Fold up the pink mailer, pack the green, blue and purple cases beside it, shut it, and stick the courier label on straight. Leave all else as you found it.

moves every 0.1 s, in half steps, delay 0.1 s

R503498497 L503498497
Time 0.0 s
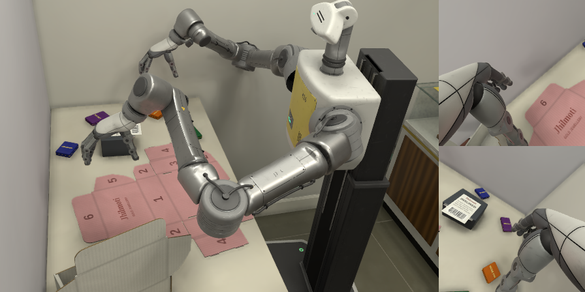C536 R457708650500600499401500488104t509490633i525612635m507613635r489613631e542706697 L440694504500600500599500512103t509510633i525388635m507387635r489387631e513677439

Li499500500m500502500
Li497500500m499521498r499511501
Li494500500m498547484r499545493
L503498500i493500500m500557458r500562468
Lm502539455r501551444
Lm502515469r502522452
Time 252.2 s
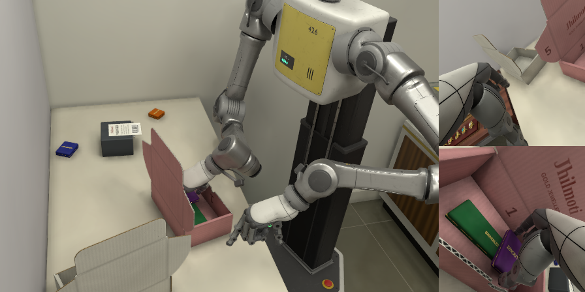C536 R490749527480591535413500452057t511505634i516607636m507549568r489546560e523717608 L535710448492600498597509521074t509510633i516387634m507453580r489457571e652653449

Rt499491500m500498508r500497507
Rm500500507r500498507
Rm500500505r500499505
Ri500502500m500500504
R500486503i500501500
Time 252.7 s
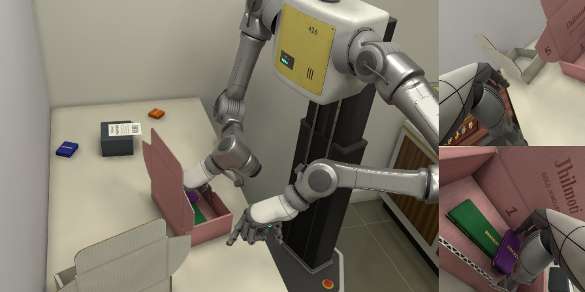C536 R491749527480591535413500452067t509495634i516610635m507547578r489543569e523717608 L535710448492600498597509521074t509510633i516387634m507453580r489457571e652653449

R499472501r500500501
R499444504i500499501
R498418511i500498501
R490420529i500497501e477494499
R482438551501498501500e470498522
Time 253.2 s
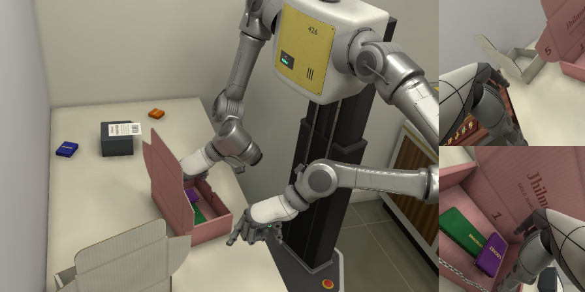C536 R490735528480592535413500451067t509495634i516609635m507547580r489543571e522716607 L535710448492600498597509521074t509510633i516387634m507453580r489457571e652653449

R468462576501496501500e472504553
R459486595501496499500e475508579
R454496603501496499500
R454496603500496500500e504510592
R451496598501494501500e512506588
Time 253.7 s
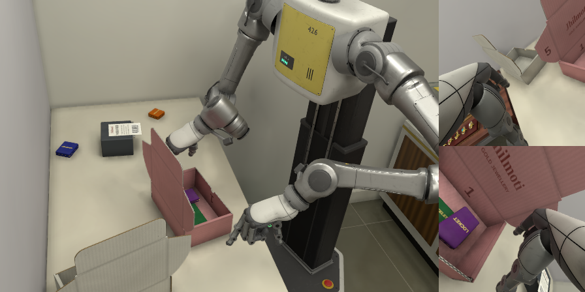C536 R481729548479592534414500448066t509495634i516608636m507547580r489543571e515718624 L535710448492600498597509521074t509510633i516387634m507453580r489457571e652653449

R446498594501494501500e496496590
R434496583501492501500e475484585
R422494573501490501500e465478579
R412494563500490500500e459470571
R406494555500488500500
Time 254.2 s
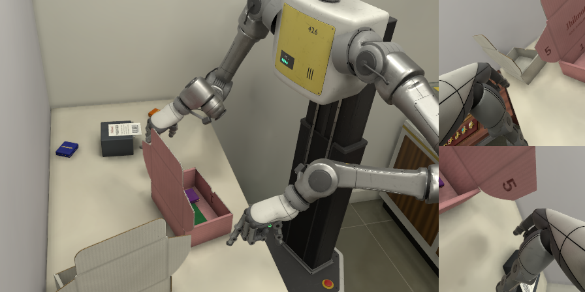C536 R461728573476591533419500441066t509495634i516608636m507547580r489543571e512716648 L535710448492600498597509521074t509510633i516387634m507453580r489457571e652653449

R402492544500486500500
R402492536499484501500
R398494525499480501500
R396496512499478501500
R393500504499476501500
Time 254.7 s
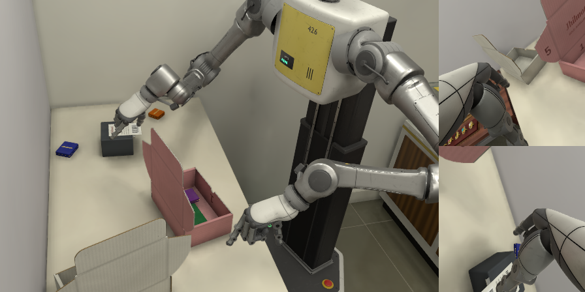C536 R433726582472591529429501429066t509495634i516608636m507547580r489543571e499705662 L535710448492600498597509521074t509510633i516387634m507453580r489457571e652653449

R392504501499472501500
R394510508499470501500
R400518516499468501500
R402528526497466500500
R404536533497464500500
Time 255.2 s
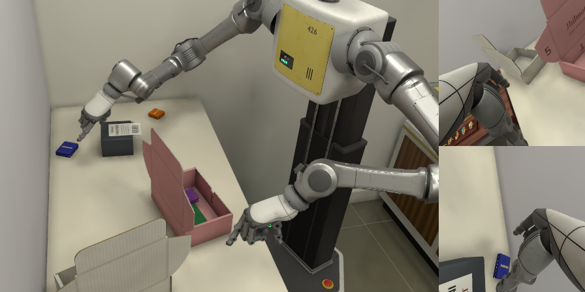C536 R406729583465591522448501414066t509495634i516608636m507547580r489543571e484693666 L535710448492600498597509521074t509510633i516387634m507453580r489457571e652653449

R405542538499462501500
R409542540499462501500
R438526528499476501500
R477508511
R501500501500498500500
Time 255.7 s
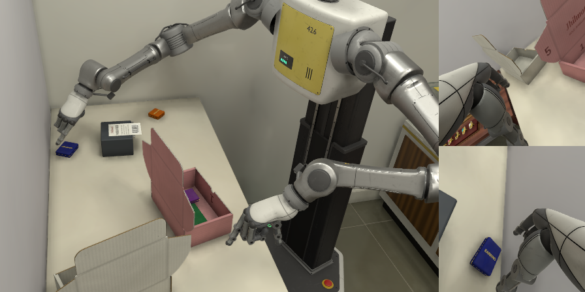C536 R382739591460591509477500403066t509495634i516608636m507547580r489543571e472678667 L534710448492600498597509521074t509510633i516387634m507453580r489457571e652653449

R504498501
hold
hold
hold
hold
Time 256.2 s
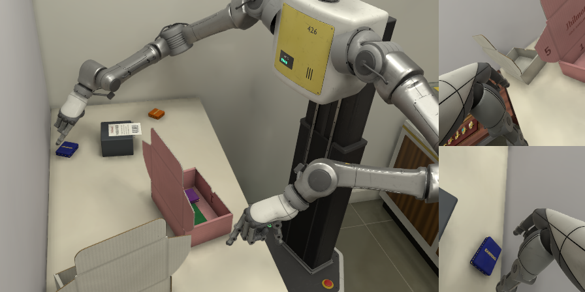C536 R382739591460591509477500403066t509495634i516608636m507547580r489543571e472678666 L535710448492600498597509521074t509510633i516387634m507453580r489457571e652653449

R503500500
hold
hold
R501522501i500502500
R503546503t500504500i500498500
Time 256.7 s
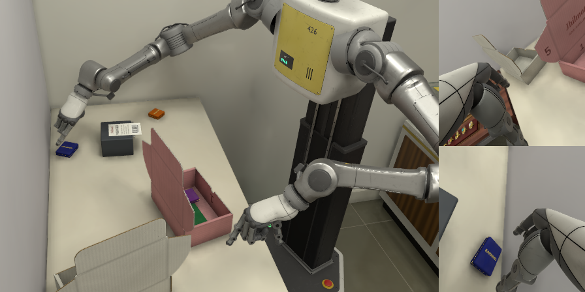C536 R382739591460591509477500403066t509495634i516608636m507547580r489543571e472678666 L535710448492600498597509521074t509510633i516387634m507453580r489457571e652653449

R503554503
R503548503
R501540501
R501530501
R503514500i500507498
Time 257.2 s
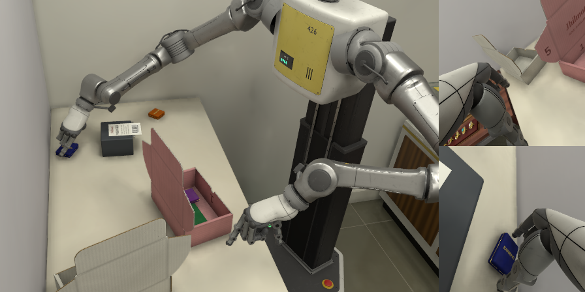C536 R382752591460591509477500403059t510499634i516601637m507547580r489543571e474683662 L535710448492600498597509521074t509510633i516387634m507453580r489457571e652653449

R501502501t500511501i500498500m500500499r500500499
Rt500500499i500508498m499500500r500500501
Rt500497499i500505498r500500501
Ri500506498
hold
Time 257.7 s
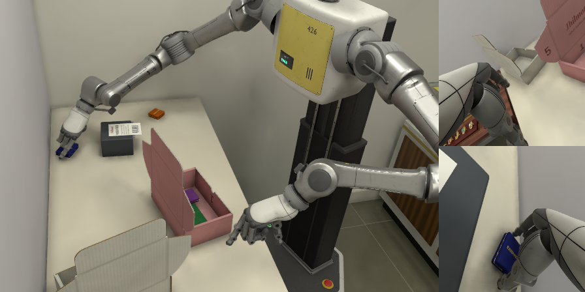C536 R382754591460591509477500403059t510500633i516603637m506547580r489543572e474683661 L535710448492600498597509521074t509510633i516387634m507453580r489457571e652653449

R503498503r500500499
R503496503i500504498
Rt500504501
Rt500520501i500489501m501500498r500500498
Rt500499500i500508498m501500500r500500501
